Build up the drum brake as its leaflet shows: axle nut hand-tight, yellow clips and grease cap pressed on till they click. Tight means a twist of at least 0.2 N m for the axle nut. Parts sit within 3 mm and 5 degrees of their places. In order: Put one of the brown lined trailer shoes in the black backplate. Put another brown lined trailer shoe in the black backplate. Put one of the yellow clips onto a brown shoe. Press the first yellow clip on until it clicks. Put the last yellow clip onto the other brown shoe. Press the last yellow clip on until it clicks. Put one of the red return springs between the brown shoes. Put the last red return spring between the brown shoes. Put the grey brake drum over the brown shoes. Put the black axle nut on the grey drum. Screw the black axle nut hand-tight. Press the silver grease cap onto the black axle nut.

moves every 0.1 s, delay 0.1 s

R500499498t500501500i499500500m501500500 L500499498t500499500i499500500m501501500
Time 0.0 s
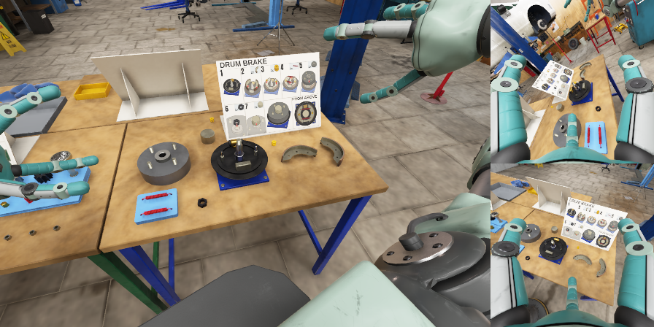C545 R548528349452540578586538533142t500418647i571541647m429541647e614561317 L432552314587507549548511413142t500582647i571459647m429459647e381600237 E469545

R503505502499500499500t500509500i492496500m508496500 L495501499494499499500t500491500i492505500m508505500
R507514508497501498500t500512500i490494500m510494500 L489505500485498498500t500488500i490506500m510506500
R513527517494502496500t500511500i491494500m509494500 L480509501473496497500t500489500i490506500m510505500
R518538525491503494500t500508499i491495499m509495499 L475513503464494496500t500492500i491505500m510505500
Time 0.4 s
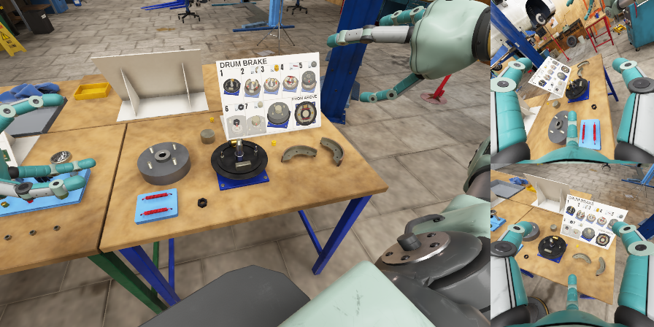C545 R550532352454543577587538531124t500430647i561535647m439535647e613566317 L429554314586513549550496414125t500570647i561465647m439465647e378597236 E469545

R521547530489503493500t500506500i491495500m509495500e502533484 L471515503459491496500t500494500i490505500m510505500
R523550532488503492500t500505500i491495500m509495500e504530481 L470516503458488496500t500495500i490505500m509506500
R524551532488504492500t500506500i490494500m510494500e508524478 L470516503459485496500t500495500i491506500m509506500
R525550532489504492500t500507500i490494500m510494500e507518480 L470516503460483496500t500493500i490506500m510506500
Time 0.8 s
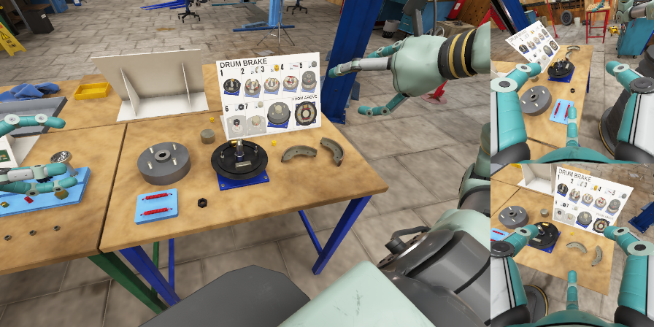C545 R559551363461558572591533523102t500437647i550529647m450529647e614577310 L418561316581533549559453434103t500563647i550471647m450471647e372587233 E469545

R524551532489504492500t500508500i490494500m510494500e505514484 L470516503461480496500t500492500i490506500m510506500
R524550532489504492500t500508500i490494500m510494500 L470515503462478497500t500491500i490506500m510506500
R523551533488504492500t500508500i490494500m510494500e504503491 L470516503463475498500t500492500i490506500m510506500
R523551533488504492500t500508500i490494500m510494500e505497493 L471516503465473498500t500492500i490506500m510505500
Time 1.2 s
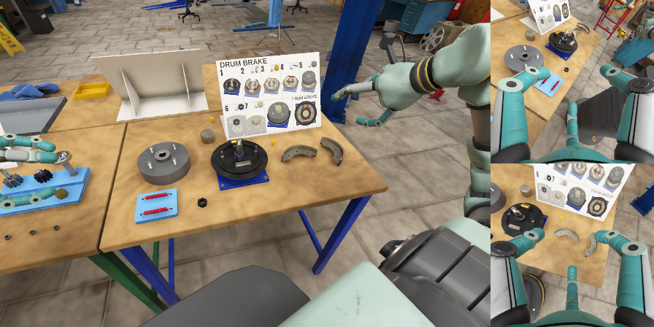C545 R567569375470571564595527514077t500447647i538522647m462522647e616581305 L407567317570553548567429480077t500553647i538478647m462478647e368577232 E469545

R524551533488503492500t500508500i489494500m511494500 L471516503467470498500t500492500i495503500m505503500
R524551532489503492500t500512500i495497500m505497500 L471516503469468498500t500489500i496502500m504502500e497485504
R524551532489503492500t500512500i495497500m505497500 L471516503471466499500t500488500
R523550533489504492500t500512500e501481511 L472516504473465499500t500492498i487507496m512507496
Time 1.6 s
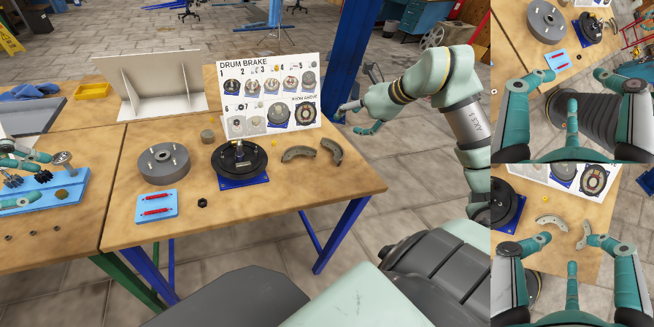C545 R576589387480582553598519507055t500460647i529517647m471517647e616580305 L396574319554570547562429534060t500540647i532482647m468482647e366572232 E469545

R522548533489504493500t500503499i493496498m507496498 L472516504476463499500t500497500i499500500m501500500
R521546531490504493500t500513496i481489492m519489492 L472516503478461499500t500499500i502499500
R519540527492503494500t500505499i495497498m505497498 L473516503481459499500
R517533522493502494500t500512497i490494496m510494496 L473516503483459500500
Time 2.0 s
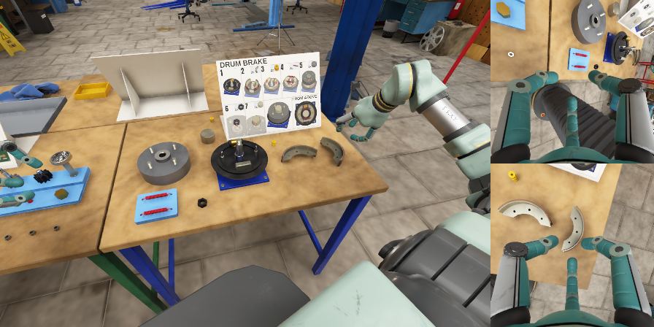C545 R584607399490590542599511501027t500472644i516509642m484509642e616572310 L386581320533583545534445576055t500536647i530483646m470482647e365568233 E469545

R512526515495502496500t500497502i511506504m489506504 L473516503486458500500
R506520508 L473516503488457500500e504503508
R502513502499501499500 L473516503491456500500e503500508
L474516503493456501500e501494506
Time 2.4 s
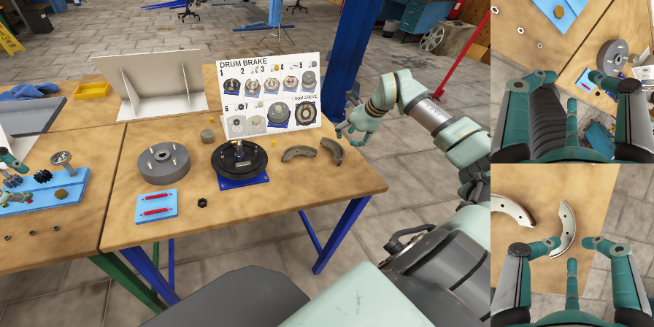C545 R587616403494593537600507499042t500470646i525514646m475514646e613571314 L376587322510590543489458590056t500536647i531482646m469482647e366568235 E469545

L473516503496456501500e498486503
L473516503498456502500e498484503
L475516503500458502500e499485504
L479514503501463502500e500486505
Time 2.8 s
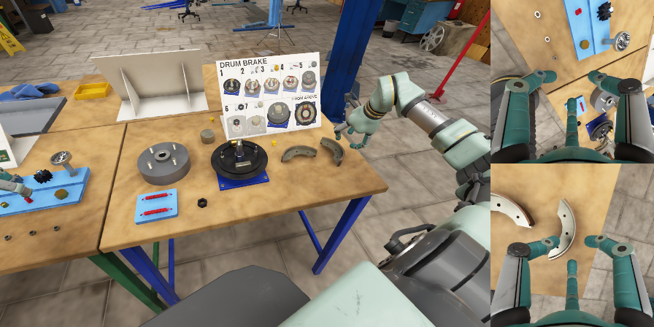C545 R587617403494593537600507499045t500469646i527515646m473515646e613571314 L365594324486592538444461574056t500536647i531482646m469482647e365563235 E469545

L485513501502472501500e501492506
L492513500502482501500e501497504
L497511499
L499505498500497500500
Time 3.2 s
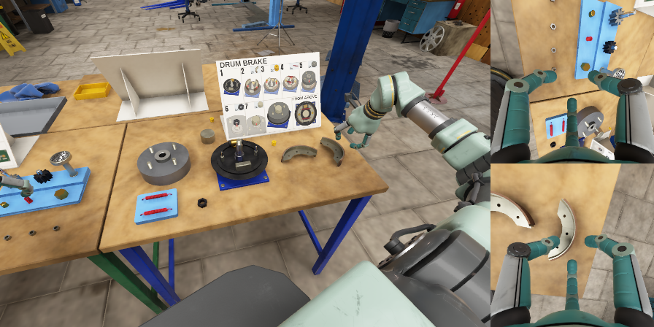C545 R587617403494593537600507499045t500469646i527515646m473515646e613571314 L361599324475591534428459556056t500536647i531482646m469482647e365561236 E469545

hold
L500499498
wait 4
R500497496 L499498498
hold
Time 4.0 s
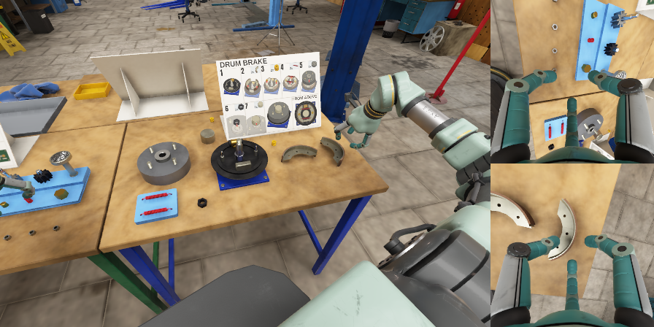C545 R587616403494593537600507499045t500469646i527515646m473515646e613571314 L361599324475591534427460555056t500536647i531482646m469482647e365561236 E469545

R500497496
hold
L500499498
hold
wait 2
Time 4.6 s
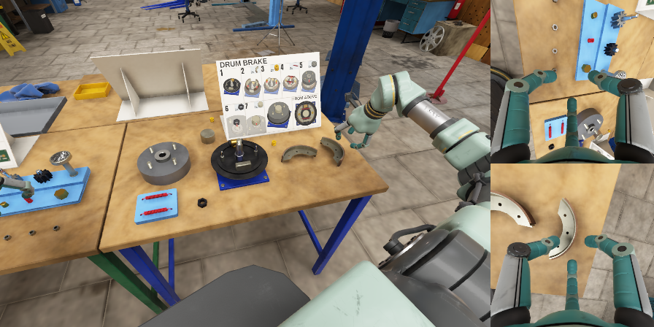C545 R587616403494593537600507499045t500469646i527515646m473515646e613571314 L361599324475591534427460555056t500536647i531482646m469482647e365561236 E469545

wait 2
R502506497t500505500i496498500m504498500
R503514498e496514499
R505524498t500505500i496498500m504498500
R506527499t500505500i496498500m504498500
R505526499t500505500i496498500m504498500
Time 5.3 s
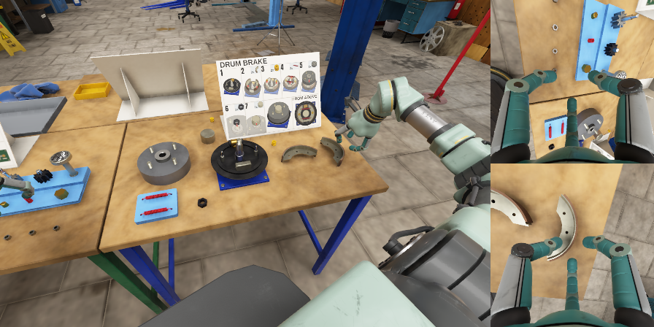C545 R589622403494593537600507499036t500475646i523513646m477513646e612576313 L361599324475591534427460555056t500536647i531482646m469482647e365561236 E469545

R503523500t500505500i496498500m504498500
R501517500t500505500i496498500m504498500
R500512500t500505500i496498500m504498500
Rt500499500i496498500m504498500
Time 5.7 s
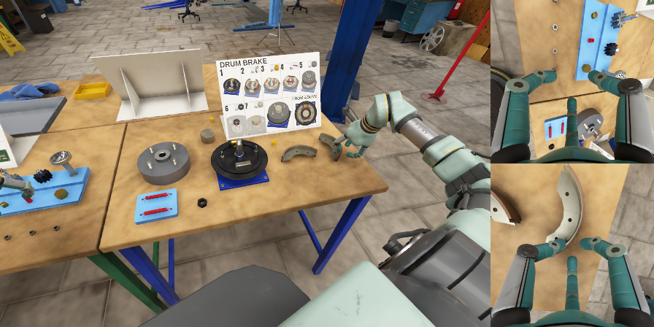C545 R590630404494592538600507499025t500481647i518511646m482511646e611580313 L361599324475591534427460555056t500536647i531482646m469482647e365561236 E469545

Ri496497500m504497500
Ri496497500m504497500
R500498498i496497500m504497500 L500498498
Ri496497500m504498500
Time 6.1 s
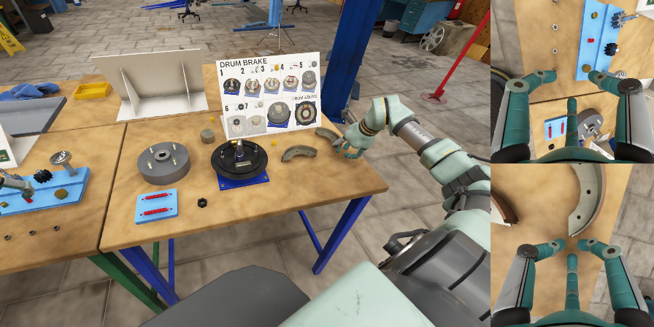C545 R590632403494593537600507499019t500479647i514508647m486508647e611580313 L361599324475591534427460555056t500536647i531482646m469482647e365561236 E469545

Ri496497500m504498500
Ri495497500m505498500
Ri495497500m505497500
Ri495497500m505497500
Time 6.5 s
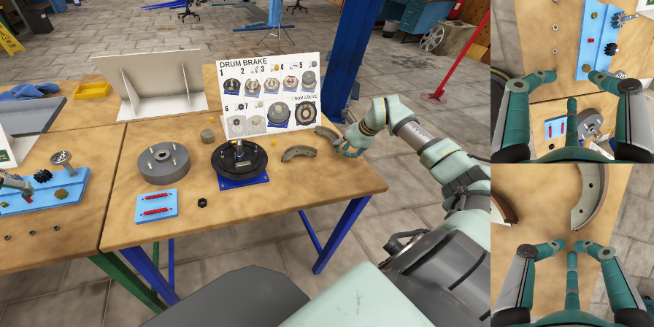C545 R590632404494593537600507499011t500479646i509505647m491505647e611580313 L361599324475591534427460555056t500536647i531482646m469482647e365561236 E469545

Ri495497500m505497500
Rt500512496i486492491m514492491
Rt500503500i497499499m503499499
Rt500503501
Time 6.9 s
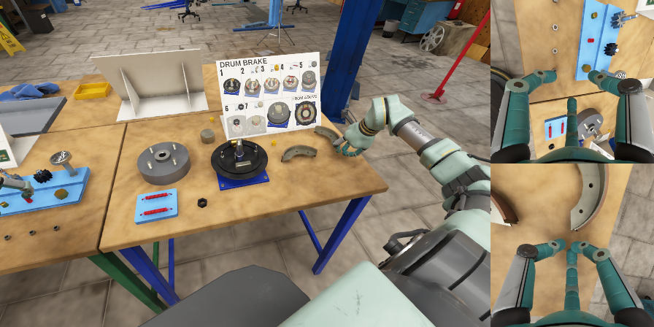C545 R590632404494593537600507499001t500485645i506500646m494500646e611580313 L361599324475591534427460555056t500536647i531482646m469482647e365561236 E469545

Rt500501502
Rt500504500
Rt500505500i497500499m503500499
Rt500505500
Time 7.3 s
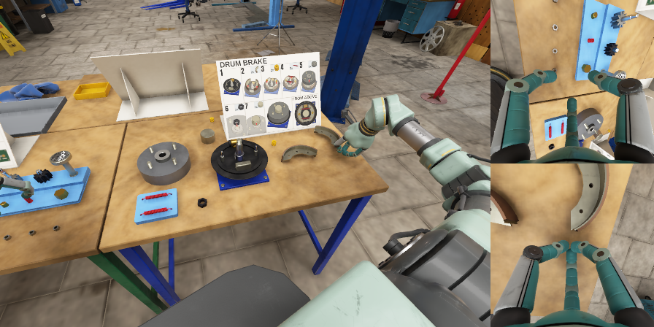C545 R590632404494593537600507499001t500487646i507502648m494502648e611580313 L361599324475591534427460555056t500536647i531482646m469482647e365561236 E469545

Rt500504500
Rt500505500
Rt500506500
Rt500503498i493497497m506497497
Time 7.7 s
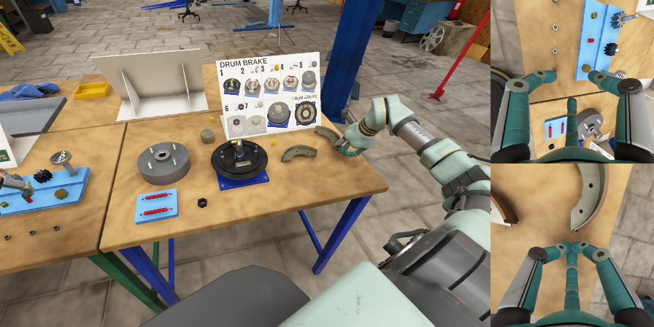C545 R590632404494593537600507499000t500491647i507503648m493503648e611580313 L361599324475591534427460555056t500536647i531482646m469482647e365561236 E469545

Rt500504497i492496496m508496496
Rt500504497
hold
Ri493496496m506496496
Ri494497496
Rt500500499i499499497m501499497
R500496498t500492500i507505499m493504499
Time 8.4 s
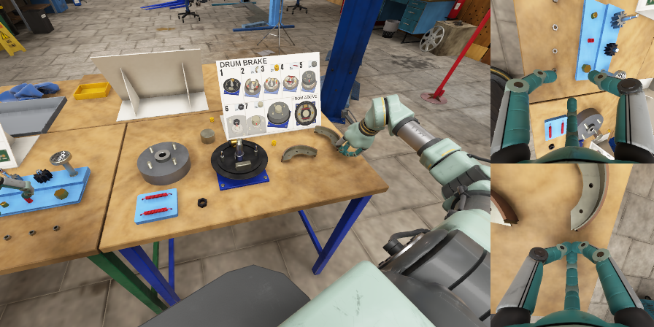C545 R590632404494593537600507499000t500491647i506503647m494503647e611580313 L361599324475591534427460555056t500536647i531482646m469482647e365561236 E469545

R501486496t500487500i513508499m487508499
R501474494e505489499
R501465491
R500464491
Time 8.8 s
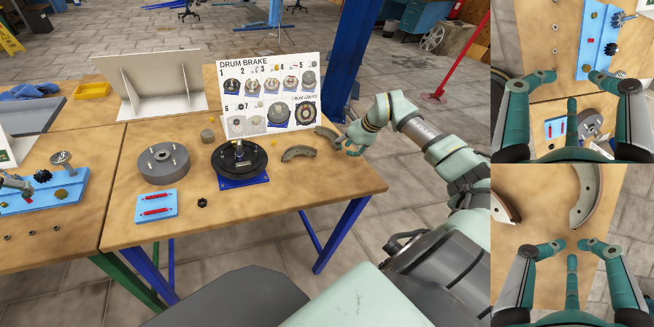C545 R590625402494592538600507499025t500479647i518510646m482510646e613577312 L361599324475591534427460555056t500536647i531482646m469482647e365561236 E469545

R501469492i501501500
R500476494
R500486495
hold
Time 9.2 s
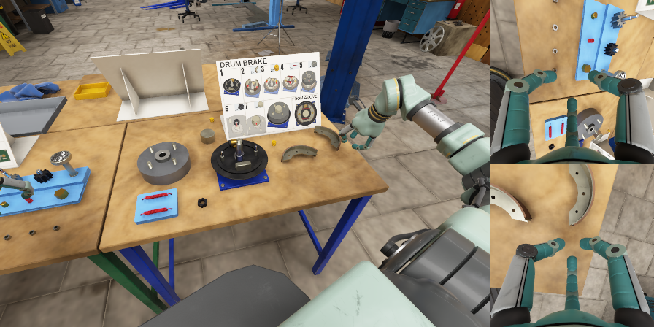C545 R590616401494592538600507499028t500478647i519511646m481511646e615571312 L361599324475591534427460555056t500536647i531482646m469482647e365561236 E469545

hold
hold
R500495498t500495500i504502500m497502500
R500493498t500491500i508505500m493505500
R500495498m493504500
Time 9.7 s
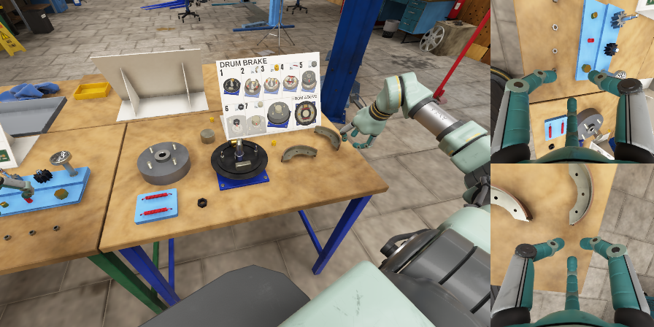C545 R590615401494593537600507499035t500474647i522513646m478513646e615570312 L361599324475591534427460555056t500536647i531482646m469482647e365561236 E469545

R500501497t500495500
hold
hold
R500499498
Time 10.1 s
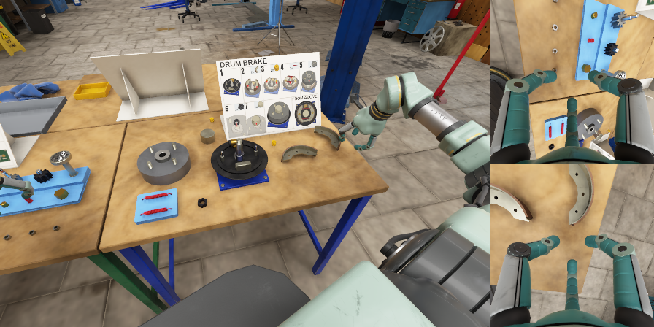C545 R590616401494593537600507499046t500469647i527516646m473515646e615571312 L361599324475591534427460555056t500536647i531482646m469482647e365561236 E469545

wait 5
R496498498499509503500
R492497499498518506500
R485497500496531510500
R481497501495540512500e487502516
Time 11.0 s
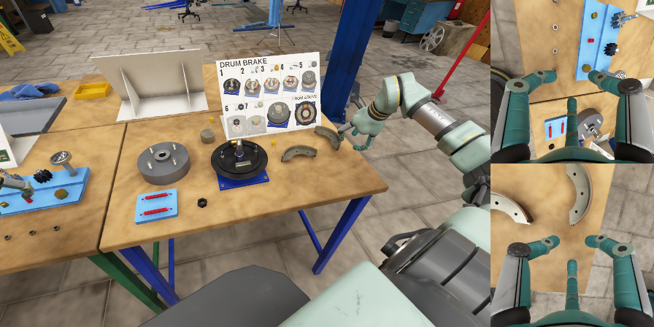C545 R588616401495593537598511485046t500469647i527516646m473515646e614571313 L361599324475591534427460555056t500536647i531482646m469482647e365561236 E469545

R478497502495546514500e485500519
R478496502495548514500e485497519
R478496502495549514500e484497519
R478496501496550513500e484496519
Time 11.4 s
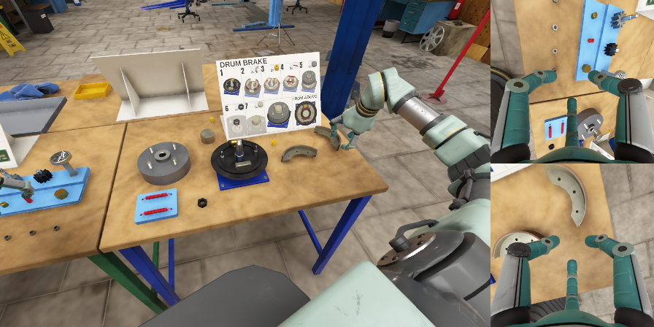C545 R581616402499595532573523435046t500469647i527516646m473515646e609570319 L361599324475591534427460555056t500536647i531482646m469482647e365561236 E469545

R477496501496551512500e483496519
R477496501497551511500e481497520
R477496502497550511500e480497520
R477497502498550511500e480495520
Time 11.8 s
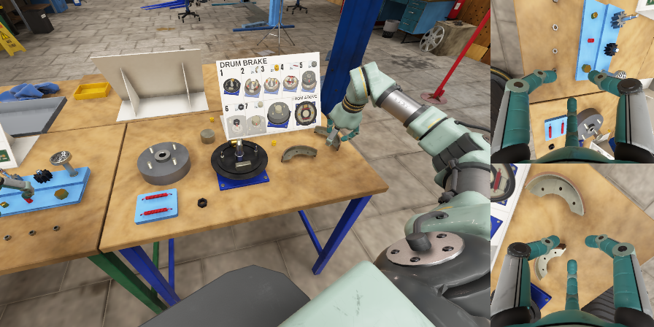C545 R573615403503596527517526405046t500469647i527516646m473515646e603569326 L361599324475591534427460555056t500536647i531482646m469482647e365561236 E469545

R478497502498551510500e480494519
R477497502499551509500e479494519
R477496502499551508500e478493519
R477496502500551507500e478492518
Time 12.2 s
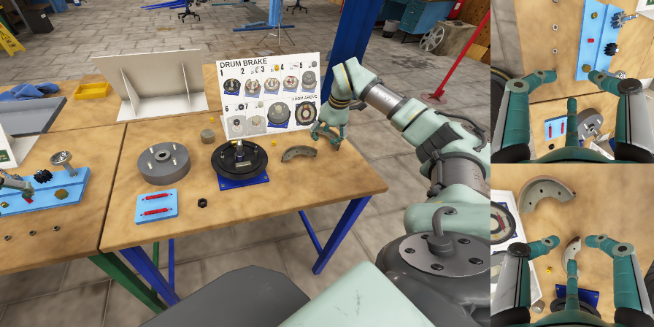C545 R565615404506597521456522413046t500469647i527516646m473515646e597566332 L361599324475591534427460555056t500536647i531482646m469482647e365561235 E469545

R477496502500551507500e476491519
R477497502501551506500e476490518
R477497502501552505500e474490518
R478497502502552504500e474490517
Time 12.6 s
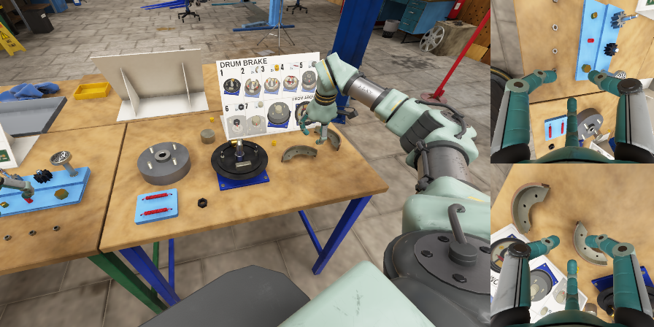C545 R557614405510598516412516456046t500469647i527516646m473515646e590563337 L361599324475591534427460555056t500536647i531482646m469482647e365561235 E469545

R477496502502552504500e472490517
R477496502503551503500e472489516
R477496502504551503500e471490516
R477497502504551502500e470489515
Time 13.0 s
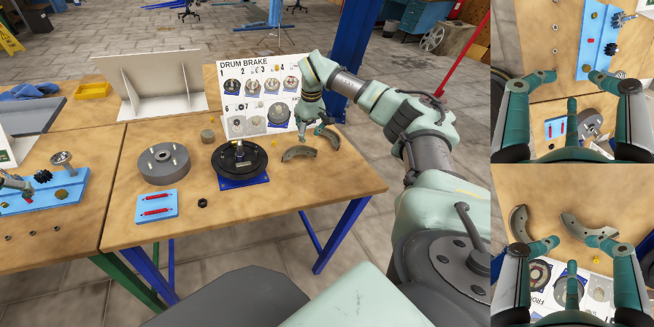C545 R549613406514598511402512518046t500469647i527516646m473515646e581559342 L361599324475591534427460555056t500536647i531482646m469482647e365561235 E469545

R478496502504550501500e468493514
R479497502504547500500e467497513
R483498502504542500500e472501509
R487501501504534500500
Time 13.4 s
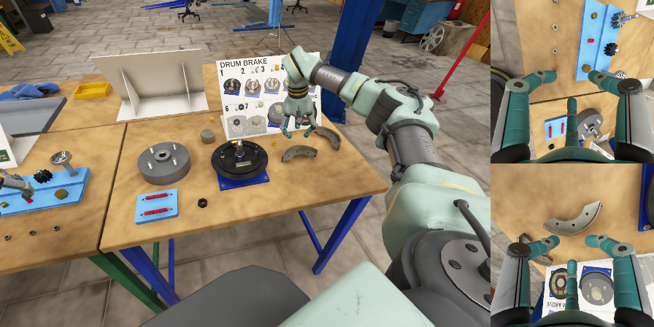C545 R542613407518598505430509571046t500469647i527516646m473515646e572557346 L361599324475591534427460555056t500536647i531482646m469482647e365561235 E469545

R493504500503523500500
R497508498502513500500
R500506498
hold
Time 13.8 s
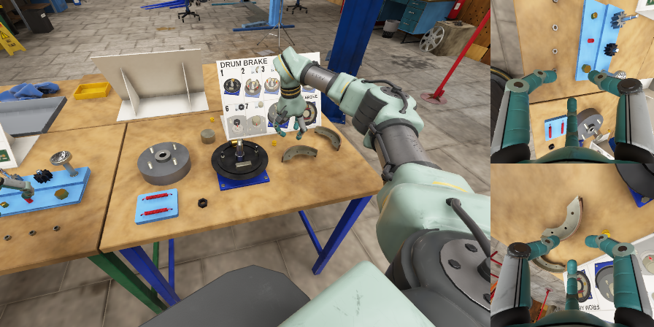C545 R539615407520598503452507587046t500469647i527516646m473515646e569558347 L362599324475591534427460555056t500536647i531482646m469482647e365561235 E469545

R500499499
hold
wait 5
R501507499t500505500i496498500m504498500
R501515500500501499500
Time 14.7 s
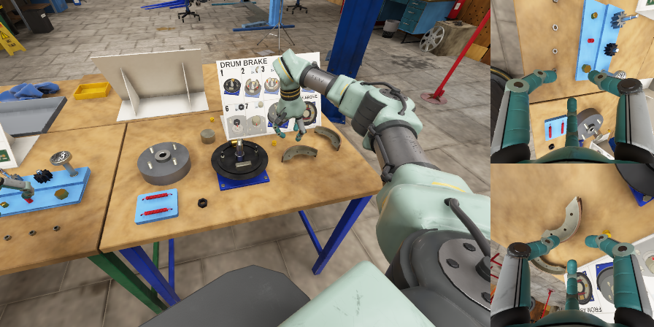C545 R539616408519598503452506588046t500469647i527516646m473515646e569559347 L361599324475591534427460555056t500536647i531482646m469482647e365561235 E469545

R502525500t500505500i496498500
R502527501t500505500i496497500m504498500
R503527501t500505500i496497500m504498500
R503524500t500505500i496498500m504498500
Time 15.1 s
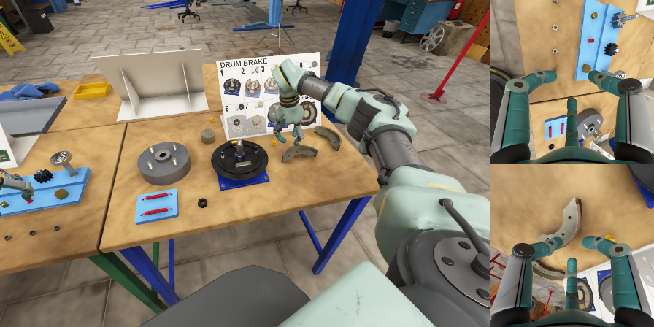C545 R540624408520598503453507588034t500476647i522513646m478513646e567564347 L361599324475591534427460555056t500536647i531482646m469482647e365561235 E469545

R502518499t500505500i496498500m504498500
R501513498t500505500i496498500m504498500
R500506499t500505500i496498500m504498500
Rt500505500i496497500m504498500
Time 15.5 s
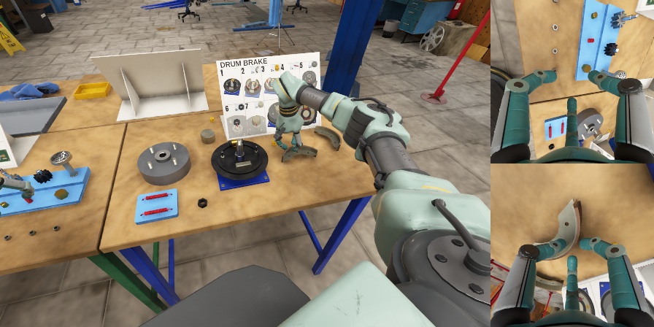C545 R541631409520598503453507588022t500482647i517510647m483510646e566567347 L362599324475591534427460555056t500536647i531482646m469482647e365561235 E469545

Rt500505500i496497500m504497500
Rt500505500i496497500m504497500
Rt500501500i496498500m504497500
Ri495498500m504498500
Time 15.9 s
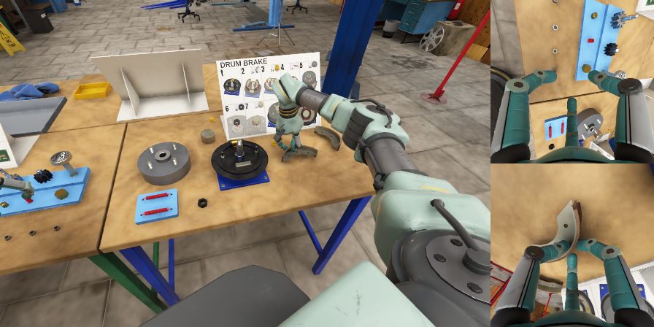C545 R541632409520598503453507588012t500487647i513507647m487507647e566567347 L361599324475591534427460555056t500536647i531482646m469482647e365561235 E469545

Ri500500499m504498500
Ri501500500m505497500
Rt500507497i493495496m507496496
R501498498500499500500t500519490i478487486m520488485
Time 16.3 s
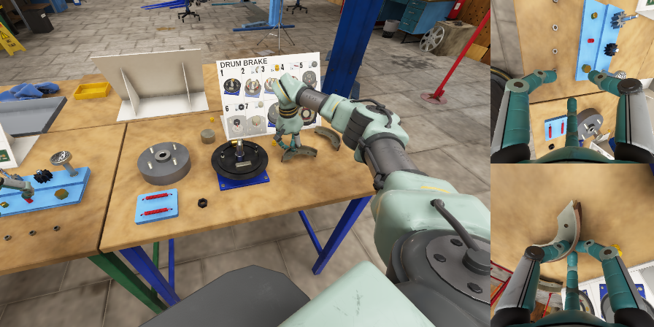C545 R541632409520598503453507588009t500487647i512507646m491506647e566567347 L361599324475591534427460555056t500536647i531482646m469482647e365561235 E469545

Rt500528481i468481473m529482472
Rt500528480m527481474
Rt500522486i478485481m522485481
Rt500520487i479485482m521486482
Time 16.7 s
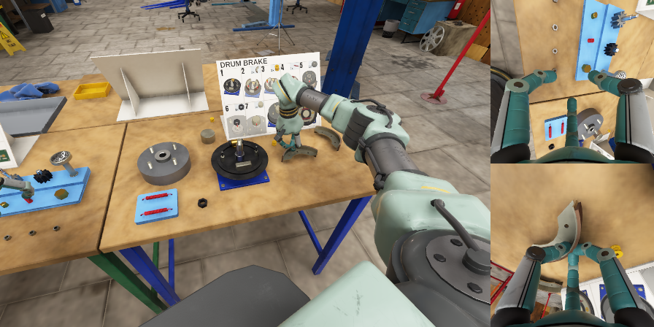C545 R541632409520598503452507588001t500490646i505505644m495505644e566567346 L361599324475591534427460555056t500536647i531482646m469482647e365561235 E469545

hold
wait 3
R499497499
hold
hold
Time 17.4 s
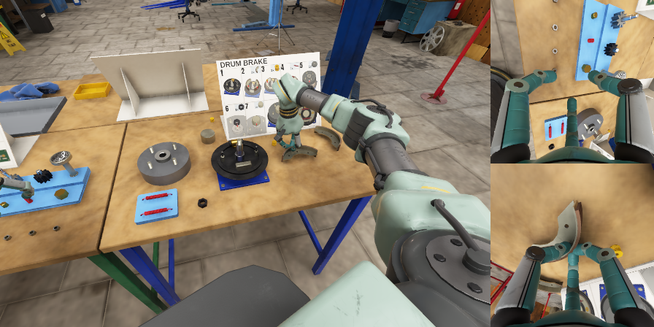C545 R541632409520598503452507588001t500489646i505505644m495505644e566567346 L361599323475591534427460555056t500536647i531482646m469482647e365561235 E469545

hold
R500487498
R499475497500498500500
R493463494500491500500
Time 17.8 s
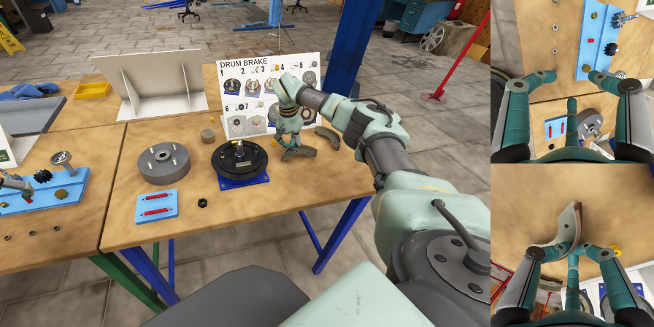C545 R541629409520598503452507587001t500489646i505505644m495505644e567566346 L361599323475591534427460555056t500536647i531482646m469482647e365561235 E469545

R485457491500484500500
R479454488501479500500t500523485i476484478m524484478
R476453486501477500500t500526483i473482475m527482475
R474455485500477500500t500528480i470480471m529481471
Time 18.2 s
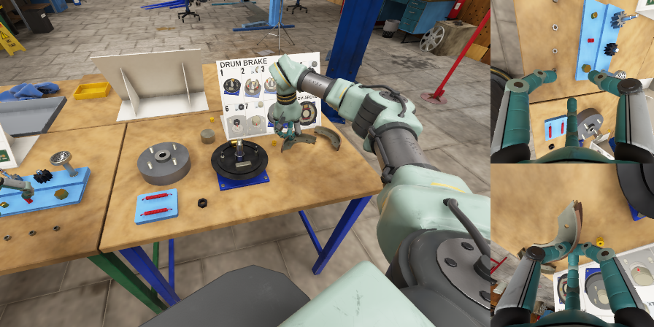C545 R534614406519598509433506574001t500489646i505505644m495505644e570558347 L361599323475591534427460555056t500536647i531482646m469482647e365561235 E469545

R473457485500477500500
R471460485500477500500e494475504
R470464484501477500500e493477502
R468469483500477500500
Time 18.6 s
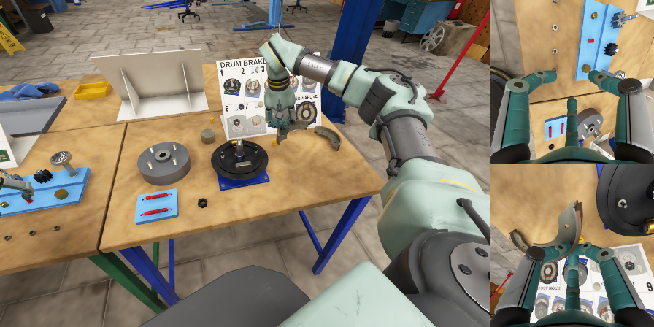C545 R524600401515598514415505552000t500490646i505505644m495505644e570549347 L361599324475591534427460555056t500536647i531482646m469482647e365561235 E469545

R466474481500477501500
R463480480500477501500
R460485479500477501500
R457490478500477500500
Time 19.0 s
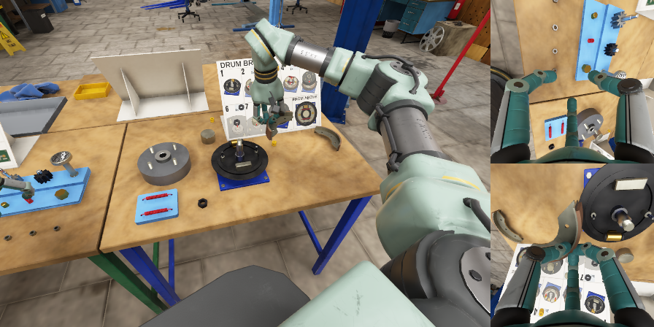C545 R511593395510598518404505526000t500490646i505505644m495505644e566545348 L361599324475591534427460555056t500536647i531482646m469482647e365561235 E469545

R456493477500477501500
R455496477500477501500
R455498477500477501500
R455500477500477501500
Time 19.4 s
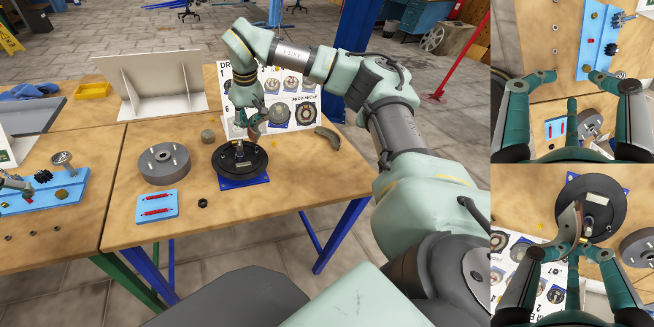C545 R495592387503598520400504498000t500490646i505505644m495505644e559545350 L362599324475591534427460555056t500536647i531482646m469482647e366561235 E469545

R456502478500477501500
R462510480500478501500
R468520483500478501500
R477529487500479501500
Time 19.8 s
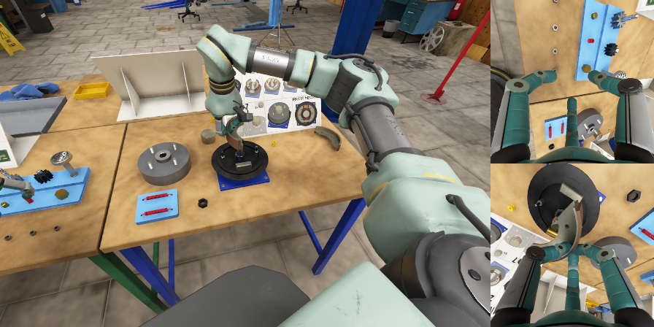C545 R481596380497598520404503471000t500490646i505505644m495505644e551547351 L362599324475591534427460555056t500536647i531482646m469482647e366561235 E469545

R483531490500481501500
R492527494500487501500
R497520496
R500511498
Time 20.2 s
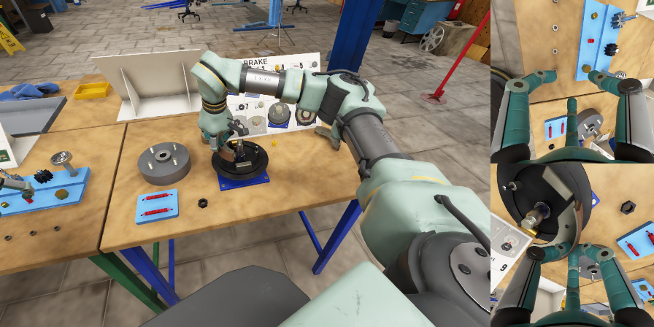C545 R476606378492598518411502454000t500490646i505505644m495505644e550554351 L362599323475591534427460555056t500536647i531482646m469482647e366561235 E469545

R500503499501499500500
R501499499
hold
hold
